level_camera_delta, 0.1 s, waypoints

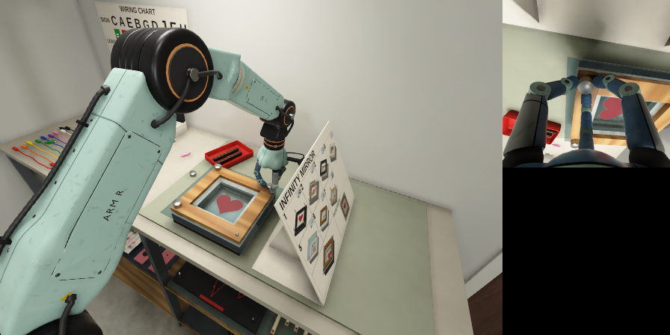R 75 510 574, 0 100 -1, -76 -1 -65, 24, tips 0 -22 147, 18 10 147, -15 9 147. Base. Camera 1445, 2 61 79, 100 -3 0

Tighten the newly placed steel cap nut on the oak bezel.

R500500500500516500484t500508497i494497497m507496496 B500500500
